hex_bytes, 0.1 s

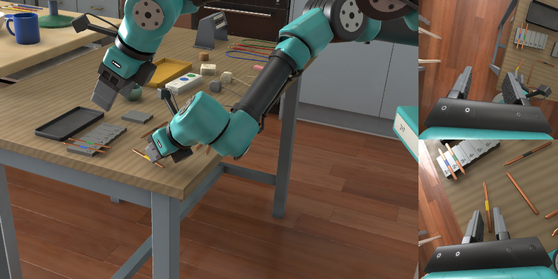R -96 539 1016, -51 69 51, 71 0 70, 22. L -165 346 874, -43 89 17, 35 -1 94, 60. Camera 1370, 2 44 90, 100 -4 0

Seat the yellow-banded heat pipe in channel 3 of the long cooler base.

7E3804819800800800C378008008008008008005DC
